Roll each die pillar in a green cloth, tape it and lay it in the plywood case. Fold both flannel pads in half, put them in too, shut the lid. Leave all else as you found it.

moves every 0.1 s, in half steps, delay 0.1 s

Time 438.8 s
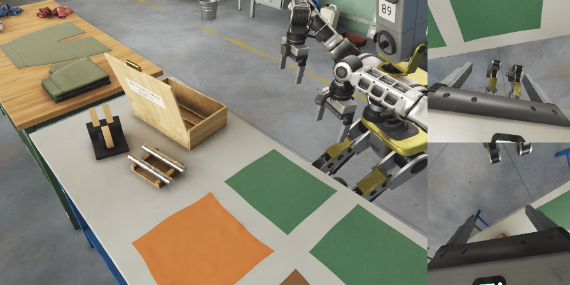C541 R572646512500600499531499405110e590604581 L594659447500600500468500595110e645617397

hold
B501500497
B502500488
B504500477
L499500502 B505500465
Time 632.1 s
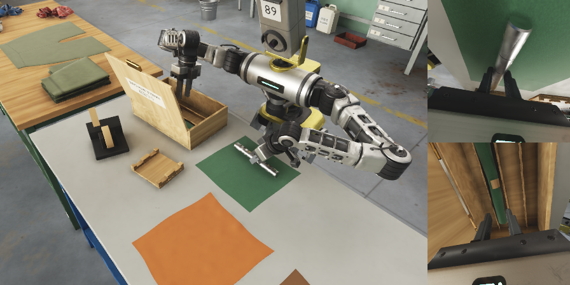C541 R471665505484597483567524571031e453638575 L537692446466585540424500435025e625655407

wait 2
L500498500e500494500
L500502500e497494501
L500502500
L500502500
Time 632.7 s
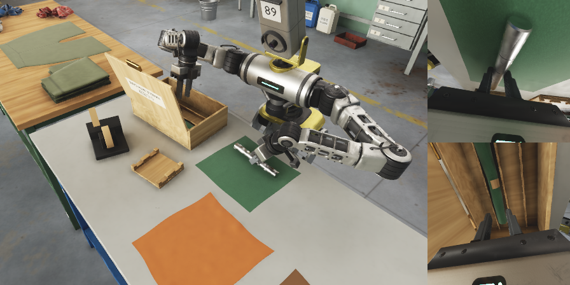C541 R471665505484597483567523571031e453639575 L537692446466585540424500435025e625655407

L502504501
L501504498
L501502498
L503504499
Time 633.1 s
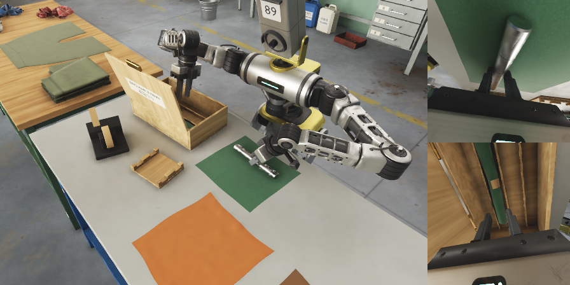C541 R471665505484597483567524571031e453638575 L537693446465585540424500435025e626655407

L502506501
L500496500
hold
hold
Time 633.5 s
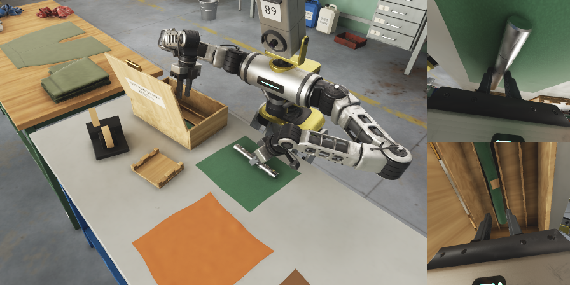C541 R471665505484597483567524570031e453638575 L537693446465585540424499435025e626655407

hold
hold
hold
R517498493501502498500
R537498485504502497500 L502502501498500499510
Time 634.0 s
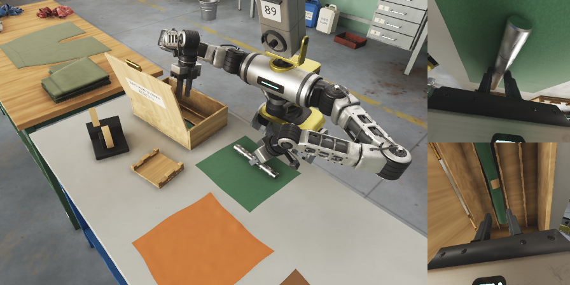C541 R471665505484597483567523570031e453638575 L537693446466585540424500435025e626655407

R558498477504502496500
R572498471505504494500 L500502500500500500503
R578498465505506494500 L500500500
R579498463505506494500 L503498499
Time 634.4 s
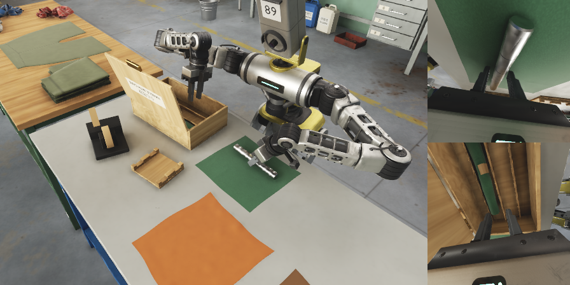C541 R484664499487598487570519569031e451634563 L537694446465585540424500435038e625655407

R579500463506504492500e510462416 L504488496
R580504464506504492500 L507476490
R582510460506502492500 L511468487
R585516459506502492500 L514468485
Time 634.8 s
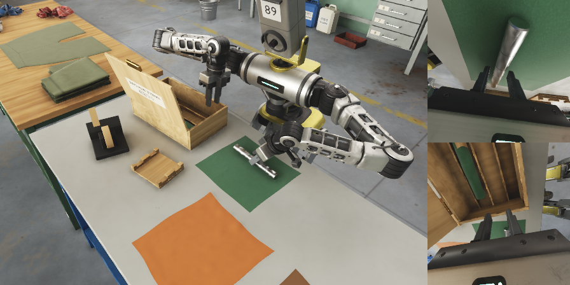C541 R502665491491599492573512567031e453626544 L538690445466585540424500435038e626654407

R583520459507502490500 L517478484497500496500
R579524461507502490500 L520488483493500492497
R570528468506502492500 L531496482485500486500
R559532471506502492500e531500442 L545500482478498480500
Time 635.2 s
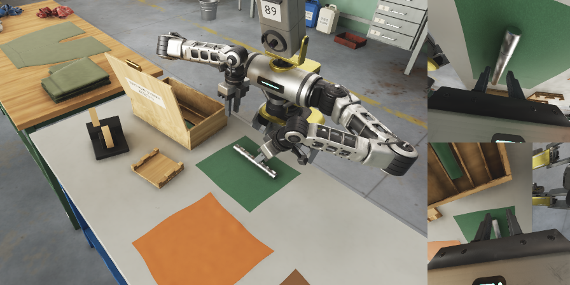C541 R519669482497600498574504567031e459623524 L542686441469588537424500435035e629652407

R548540475 L554504485475498479500
R539548479 L560504487475498479496
R533558483 L558504491475498479500
R528562485 L554506491477500480500
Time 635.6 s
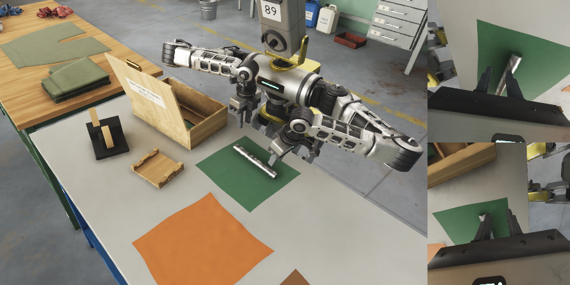C541 R529679477500600500575500566031e465624513 L554686438483597519425500434031e631649408

R519556489 L550516494478500480500
R510544494 L546522494480500481500
R504534497 L531522495484500483500
R500528500 L517522497488500488500
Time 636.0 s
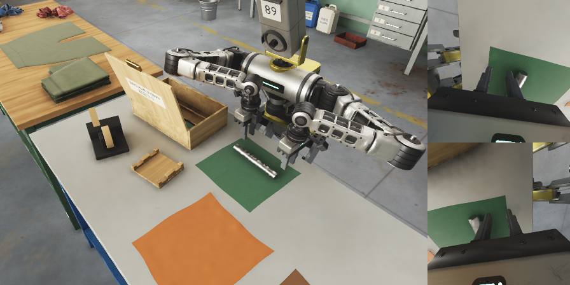C541 R533690475500600500575500566031e468630506 L565690437496600504425500434031e633648409

R500522500 L507520499
R499518502 L502518501
R500510500 L499514502
R500504500 L498508499
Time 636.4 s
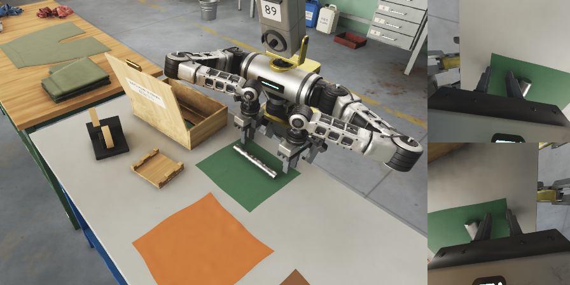C541 R533695475500600500575500566031e468633506 L566694437500600500425500434031e631649408

L500504500
hold
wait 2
R500502500 L500502500
R500508500 L498506499
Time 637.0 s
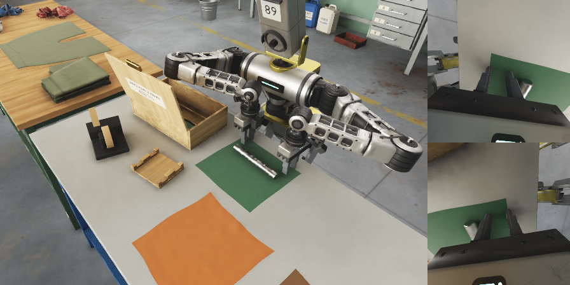C541 R533695475500600500575500566031e468633505 L566695437500600500425500434031e631649408

L498506499
hold
R500502500500500500497
R500502500500500500509 L500502500500500500497
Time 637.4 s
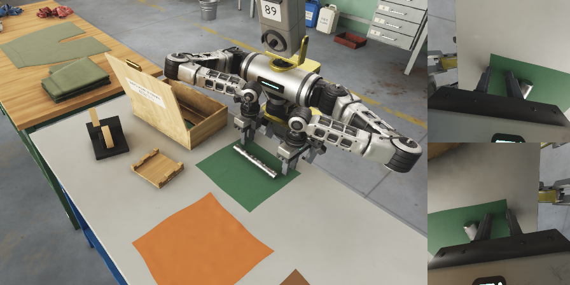C541 R533696475500600500575500566031e468633505 L566696437500600500425500434031e631650408

hold
hold
hold
hold
R498504499500500500496 L501504498500500500496
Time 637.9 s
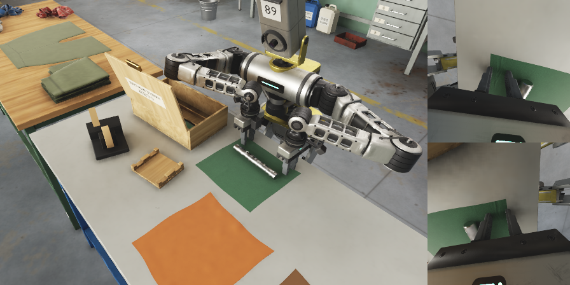C541 R533696475500600500575500566030e468633505 L566696436500600500425500434028e631650408

L499504497
R496504498500502500495 L497504496500500500497
R496504496
R496504496502500501497 L497504496500500500496
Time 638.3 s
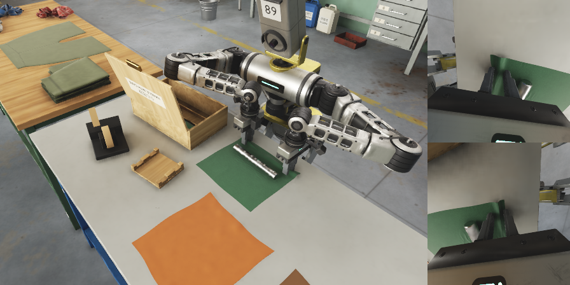C541 R532696475500600499575501566022e467633505 L565696436500600500425500434021e631650408

hold
R496504498500500500496 L497504496500500500496
R495504497 L497504496
R495504497500500500496 L497504496501500498497
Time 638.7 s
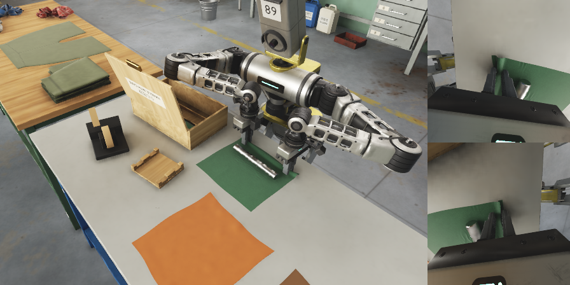C541 R532696474500600499575501566015e467634505 L565696436500600500425500434013e631650408

L496504496
R496506498500500500497 L497504496500500500497
R495506497 L497504496
R495506497503500499497 L496504498500500500497
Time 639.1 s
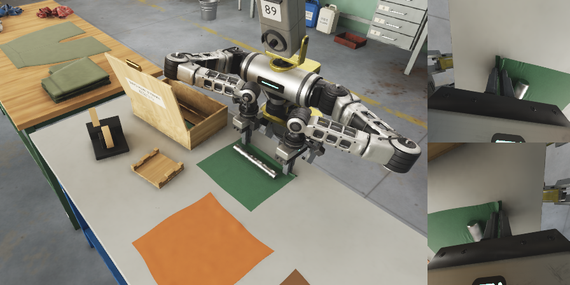C541 R531696474500600499575501566006e467634506 L564696435500600500425500434007e630650408

R495504497 L496504498
R495504497500500500500 L497504496
R496506496 L497504496
hold
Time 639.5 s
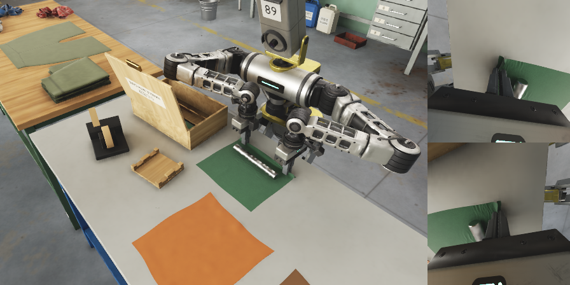C541 R530696473500600500575500566002e467634506 L563696435500600500425500434005e630650408

L499504497500500500490
hold
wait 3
R496500498 L499498497
R495492497502502501500 L496492496
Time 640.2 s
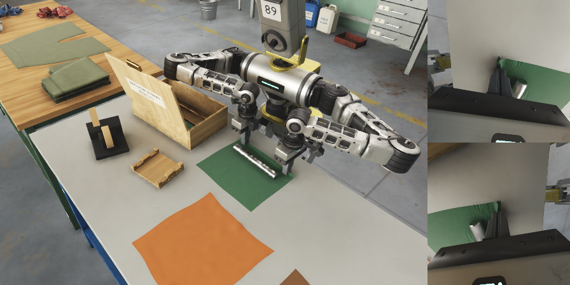C541 R530696473500600500575500566002e467634506 L563696434500600500425500434002e630650408

R492482494 L492482494
R488476492 L491476491
R487476489 L489476490
R486478488 L487478487
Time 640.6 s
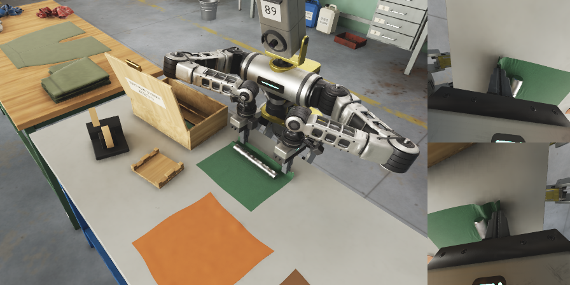C541 R529692472500600500575500566002e466633507 L562693433500600500425500434002e628649407

R484480488 L485480486
R481482484 L483482485
R480486481 L480486481498500499500
R480490481 L478490480
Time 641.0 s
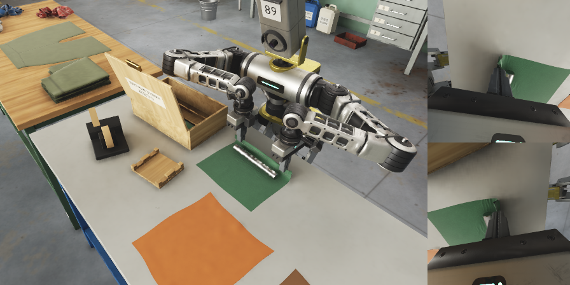C541 R525688469500600500575500566002e465631509 L559688430500600500425500434002e625648406

R479496483 L478496480
R478500482 L478500480
R477504480 L478502480
R477504480 L478504480
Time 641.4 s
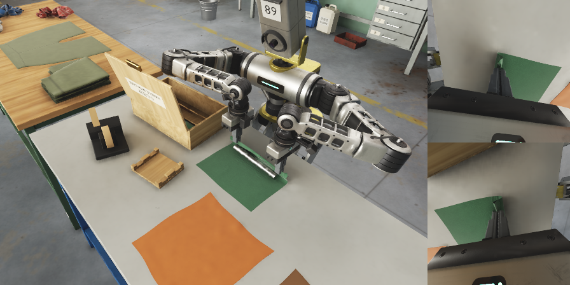C541 R521687466500600500575500566002e465632510 L554687427500600500425500434002e621647405

R478506480 L478506480
R478508482 L478510480
R479512483 L480512481
R481514484 L483514485
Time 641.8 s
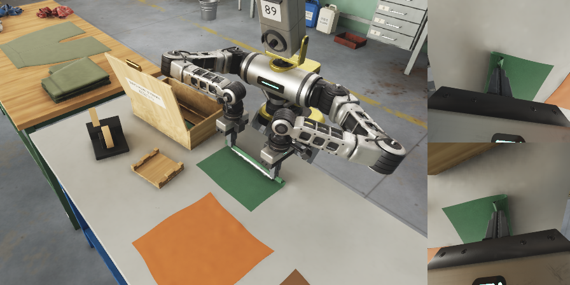C541 R516688461500600500575500566002e464634510 L549688422500600500425500434002e617648405

R487514487 L486514488
R490512493 L491510491
L496506496
R498502499
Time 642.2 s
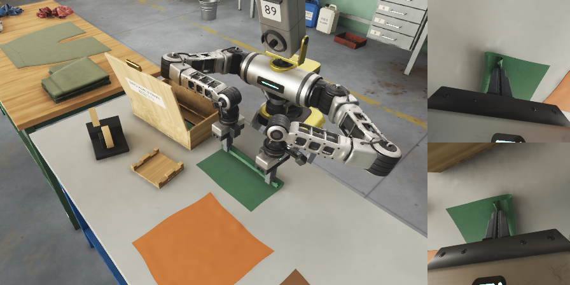C541 R513691458500600501575500566002e463636510 L546691419500600499425500434002e615649404

hold
hold
hold
R499500497500500500506 L499500497501500498510
